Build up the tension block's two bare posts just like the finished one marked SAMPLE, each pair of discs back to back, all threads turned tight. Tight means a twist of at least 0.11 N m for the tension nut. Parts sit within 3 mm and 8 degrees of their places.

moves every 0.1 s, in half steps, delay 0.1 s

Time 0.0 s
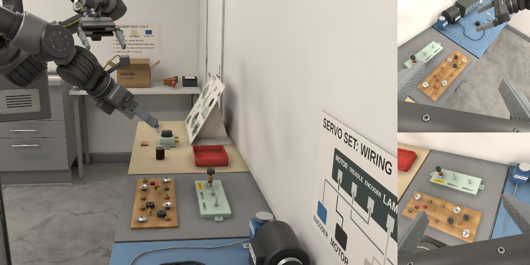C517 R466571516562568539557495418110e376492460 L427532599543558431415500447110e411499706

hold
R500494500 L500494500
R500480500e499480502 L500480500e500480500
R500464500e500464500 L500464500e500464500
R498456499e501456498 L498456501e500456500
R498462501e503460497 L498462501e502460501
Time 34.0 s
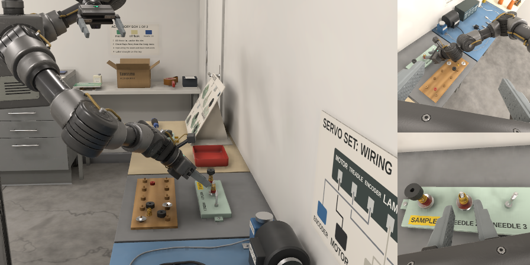C517 R503631557567571522536495407034e442562478 L427522598543558431415500447110e411489705

R424506467464474542500e552434522
R408510457459464551500e548440528
R387512449458456563500
R386516446462456564500e534470528
R397520453470460558500e531474529
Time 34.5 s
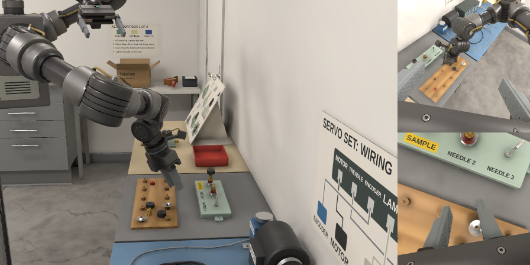C517 R478634547524597509568490427036e452549484 L427522599543558431415500447110e411489705

R430526469481472538500e524480525
R463526484491488518500e511492511
R483520493
hold
R498500499499500502500
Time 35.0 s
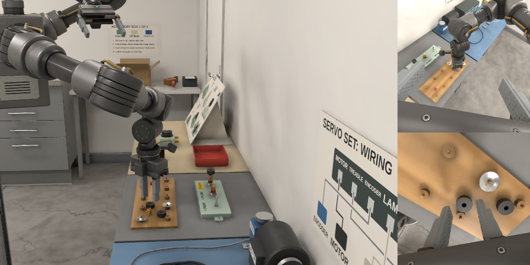C517 R465639541501600500580499440036e455547487 L427522599543558431415500447110e411489705

hold
hold
R502512501
R502522499
R501528498
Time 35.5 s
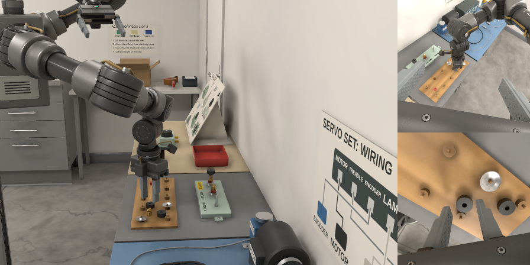C517 R466641541500600500580500440036e455548487 L427522599543558431415500447110e411489705

R498526499
R500516500
hold
hold
R500498500502500501485
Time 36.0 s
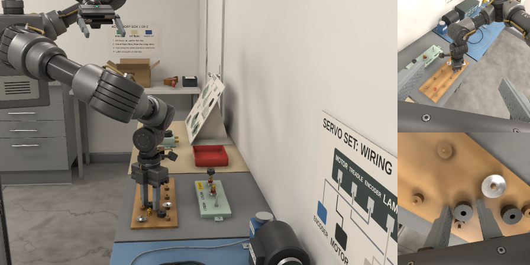C517 R466645541500600500580500440036e455550488 L427522599543558431415500447110e411489705

hold
R498500499
hold
hold
R500500500500500500495
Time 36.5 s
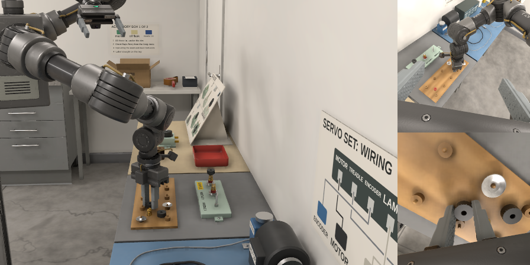C517 R465645541500600500580500440025e454550487 L427522599543558431415500447110e411489705

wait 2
R499488502
R501472502500498500500
R507450504500490500500
R519430507498480499500e514452502
R547424519498456499500e531430525
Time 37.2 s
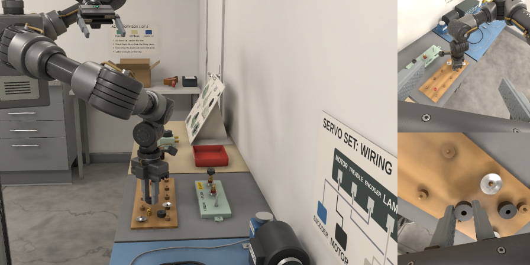C517 R467637541500600501583500444025e456544487 L427522599543558431415500447110e411489705

R577428531498432499500e543416549
R603450540500420500500e545436562
R617472544500418500500e543464572
R620488545498418499500
R617494544499422498500
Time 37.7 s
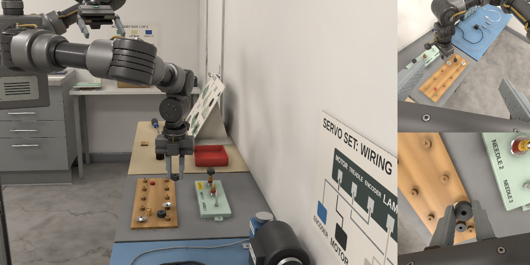C517 R491624551500600500600500505025e467530504 L427522599543558431415500447110e411489705

R601502540499436498500
R584500533501454498500
R558504524501476498500
R534506513
R515506504
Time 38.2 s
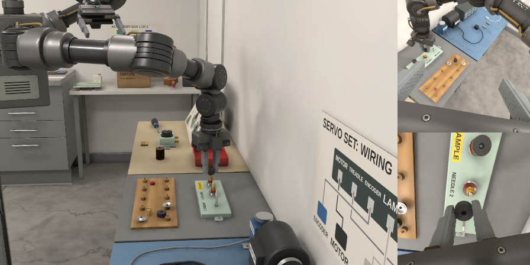C517 R513624559500600500589500546025e473530521 L427522599543558431415500447110e411489705

hold
hold
hold
R499500502
R499504504
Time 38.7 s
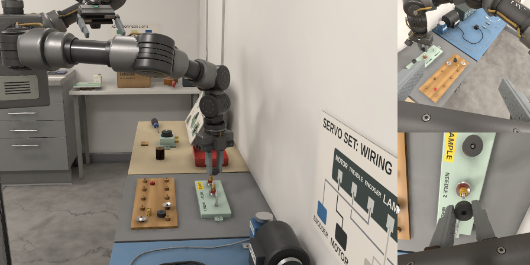C517 R514625559501600500589499546025e473530522 L427522599543558431415500447110e411489705

R499508504
R497508503
R497508503
R497508505
R499510504499500502500
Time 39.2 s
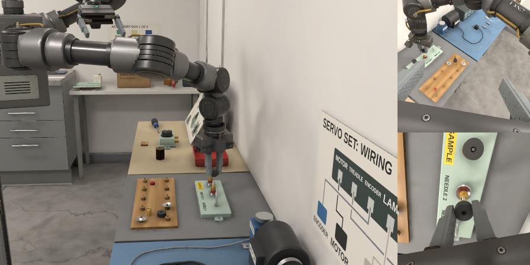C517 R514627560501600500589500546025e473532523 L427522599543558431415500447110e411489705

R499510502
R500510500
R500510500
R500510500
R498512499
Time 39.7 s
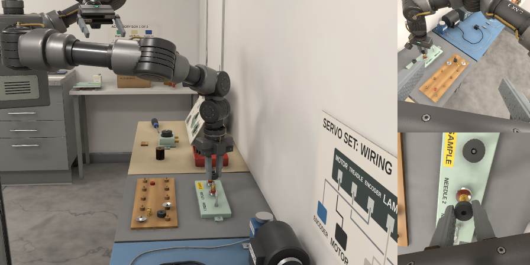C517 R514630561500600500589500546025e473533524 L427522599543558431415500447110e411489705

R500512500
R500510500
R499510502
hold
hold
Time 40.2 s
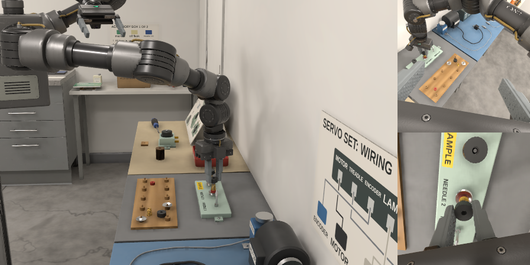C517 R514632560500600500589500546025e473535524 L427522598543558431415500447110e411489705

hold
R499502502500544500500
R499502502500590500500
R499502502501610498500
R499502502501612498500
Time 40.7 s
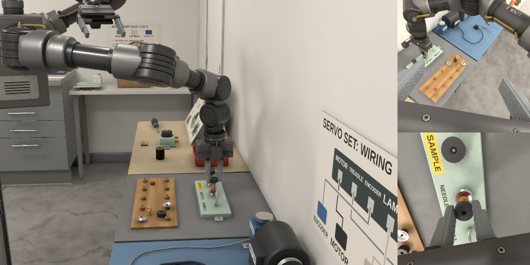C517 R514632560500600500600500496025e473538524 L427522599543558431415500447110e411489705

R498502501500612500500e495514495
R498502501502612501500e501504498
R498502501502612501500
R498502501500612500500e500502500
R498502501500612500500e500498500
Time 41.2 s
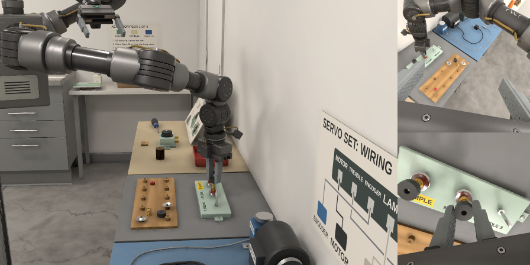C517 R514632560500600500548500412025e473540523 L427522599543558431415500447110e411489705

R497502503500610500500
R497502503500612500500e498502499
R497502503502612501500e499498498
R497502503502612501500e499496498
R497502503500612500500
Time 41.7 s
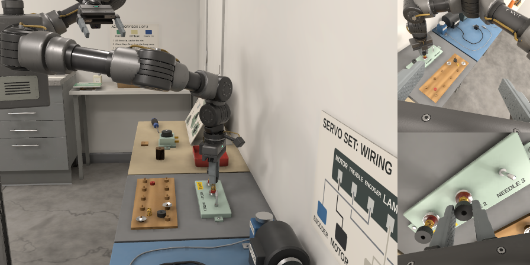C517 R514632560500600500450500413025e473539523 L427522598543558431415500447110e411489705

R497502503500610500500e498500499
R497502503502612501500
R497502505502614501500e500498500
R497502505502614501500
R498502506502610501500e500502500
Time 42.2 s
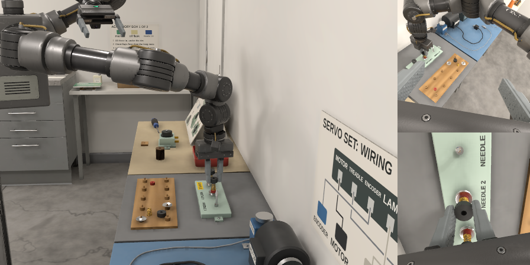C517 R514632560500600500400500497025e472540523 L427522598543558431415500447110e411489705

R498502506502610501500e500500500
R499502504500612500500e499498502
R499502504500612500500e499498502
R499500504502614501500
R499500504502614499500e501502496
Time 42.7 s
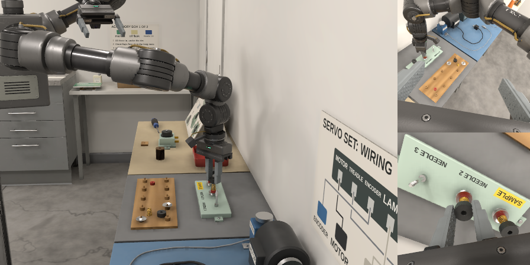C517 R513632560500600500445500584025e472540523 L427522599543558431415500447110e411489705

R501500504501612498500
R501500504500604500500e498506501
R501500504500576500500
R501500504500542500510
R501500502502518501509
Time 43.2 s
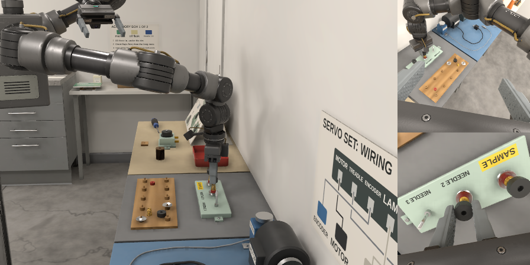C517 R513632560500600499519501598025e472541523 L427522598543558431415500447110e411489705

hold
hold
R498500499
hold
hold
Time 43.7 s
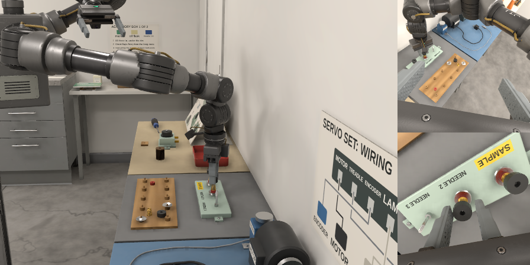C517 R514632561500600500521500598034e472542523 L427522599543558431415500447110e411489706

hold
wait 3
R501500498500492500500
R501500498500454500500
R501498498500412500500
R500498500501392498500e506478502
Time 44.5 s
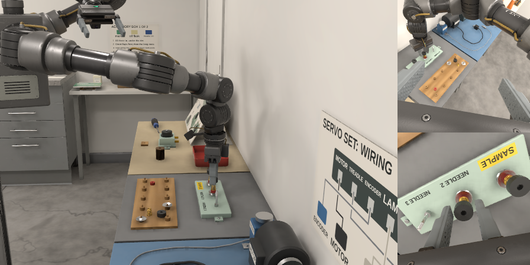C517 R514633560499600500499500600034e472541523 L427522599543558431415500447110e411489705

R500498500501388498500
R498500499498388499500
R498498499498388499500
R499500502500386500500e504476509
R500500500500386500500
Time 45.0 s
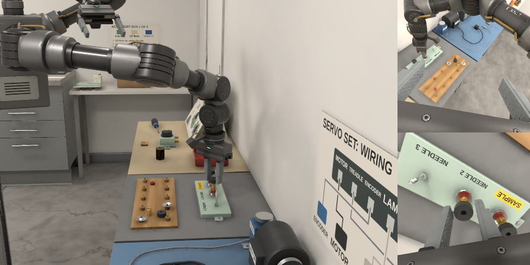C517 R513632560500600500413500550034e473535524 L427522599543558431415500447110e411489706

R500498500500388500500
R500500500500388500500
R499500502500388500500
R500500500500386500500
R500498500500386500500e503494503
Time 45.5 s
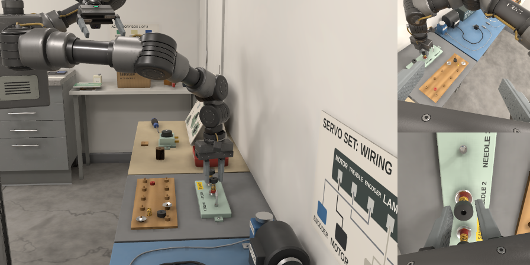C517 R513633560500600500413500451034e474530526 L427522599543558431415500447110e411489705

R500498500500388500500e501504498
R500500500500388500500
R500500500500388500500e499500502
R500500500500386500500
R500500500500388500500e498504499
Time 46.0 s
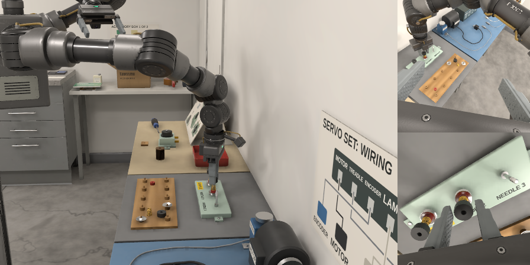C517 R514632560499600500498500400034e474529527 L427522599543558431415500447110e411489705

R499500502500386500500e499508498
R498500499500388500500
R498498499500388500500e500496500
R500498500500386500500e499504498
R500500500500386500500
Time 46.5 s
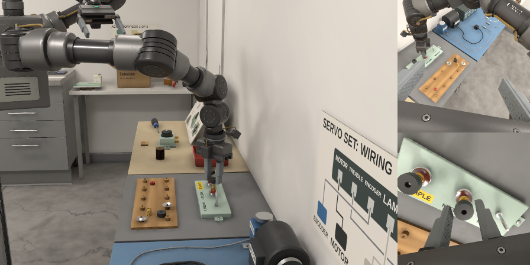C517 R513632560500600500585500448034e474530526 L427522599543558431415500447110e411489706

R500500500500386500500e500500500
R500498500500386500500e501500498
R499502498500396500500
R500500500500434500500
hold
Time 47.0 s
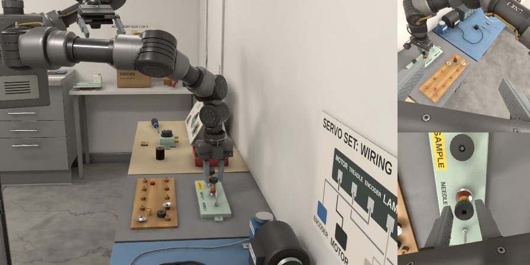C517 R514633560500600500591500543034e474529527 L427522599543558431415500447110e411489705

R499498502500496500500
R500500500500500500487
hold
hold
hold
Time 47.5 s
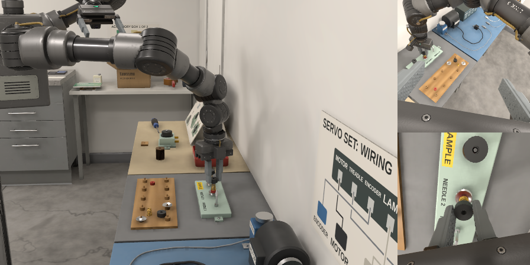C517 R514632560500600500589500547025e474528527 L427522599543558431415500447110e411489705

R500500500500508500500
R500500500500544500495
R500500500500584500500
R500500500500604500500
R498500499500608500500
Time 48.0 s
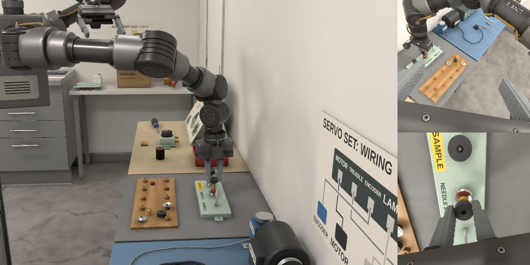C517 R514632560500600499600500507025e474532526 L427522599543558431415500447110e411489705

R498500499500608500500
R498500499500610500500
R498500499501608498500
R498500499501608498500
R498500499500608500500
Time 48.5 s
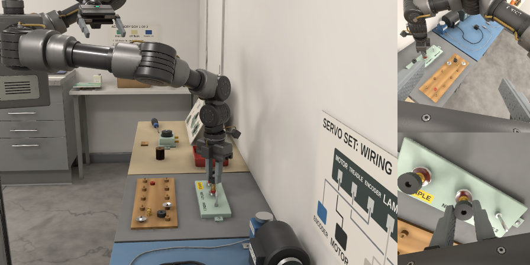C517 R514632560500600500559500419025e473538523 L427522599543558431415500447110e411489705

R498500499500608500500
R498500499500608500500e499508498
R498500499502608501500
R498500499500608500500e501498502
R498500499500610500500e501492502
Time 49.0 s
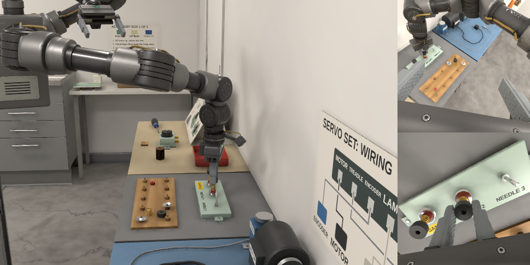C517 R514632560500600500464500407025e472540523 L427522599543558431415500447110e411489706

R498500499500608500500
R498500499500610500500e499500498
R498500499500608500500
R498500499500608500500e501498502
R498500499500610500500
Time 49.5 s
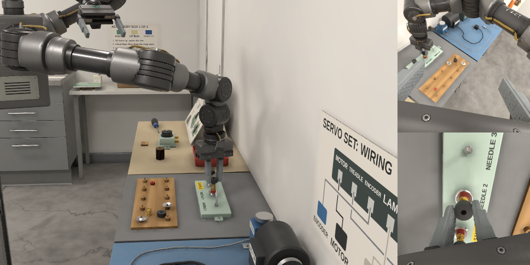C517 R514632560500600500402500480025e472540523 L427522599543558431415500447110e411489705

R500500500500610500500e499494502
R500500500500608500500
R500500500500608500500e498496499
R500500500500608500500
R500500500500608500500e498498499
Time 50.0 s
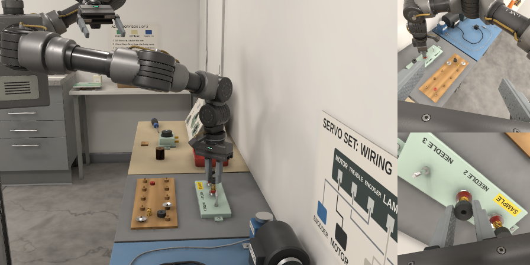C517 R514632560500600500431500572025e472540523 L427522599543558431415500447110e411489705

R500500500500608500500
R500500500500602500500
R500498500501574498500e498508493
R500498500501540498510
R500498500500518500509
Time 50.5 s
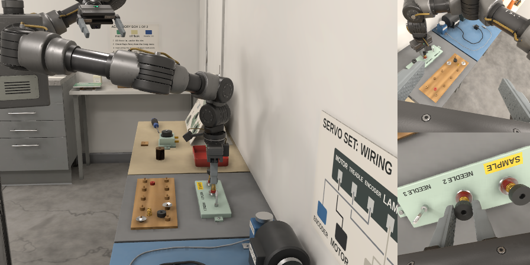C517 R514632560500600500506500600025e472542522 L427523599543558431415500447110e411489705

hold
hold
hold
hold
R498500499500454500500
R498500499500406500500
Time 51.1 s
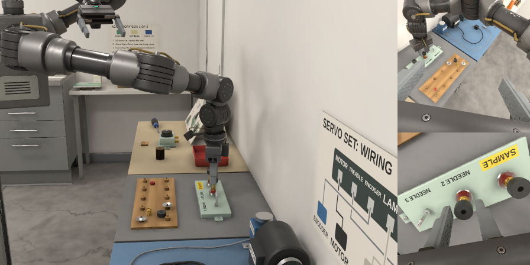C517 R514632560500600500499500600034e472541523 L427522599543558431415500447110e411489705

R500500500500386500500
R499500502500388500500e503476505
R499500502500388500500
R500498500500388500500
R500498500500388500500
